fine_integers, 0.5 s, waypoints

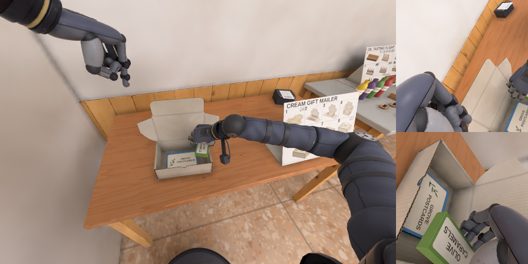R 538 -88 906, 42 -13 -90, 28 96 -1, 50, tips 15 13 124, 21 77 126, 4 78 125, -12 71 121, -28 73 109. L 458 111 1240, 9 -6 -99, -82 56 -11, 0, tips 21 -44 81, 18 -48 125, 6 -43 74, -10 -40 66, -22 -39 60. Base. Head -8 44. Camera 132 -12 1379, 71 -10 -70, -14 -99 0
53849,-8806,90607,3802,26645,-1006,4996,1518,1272,12423,2137,7743,12560,442,7794,12545,-1234,7082,12144,-2761,7254,10905,45788,11073,123968,-14445,27312,-1467,0,2081,-4417,8068,1765,-4781,12458,589,-4343,7450,-991,-4021,6646,-2201,-3895,5999,0,0,0,-1382,7685

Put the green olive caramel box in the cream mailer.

54285,1777,89248,334,26550,-99,3509,1628,3050,12232,2094,6695,12424,378,7054,12415,-1235,7076,12147,-2763,7237,10904,45781,11087,123986,-14444,27316,-1476,0,2134,-4451,8063,1729,-4819,12433,584,-4340,7523,-989,-4022,6637,-2267,-3835,6054,1,0,0,-1386,7684
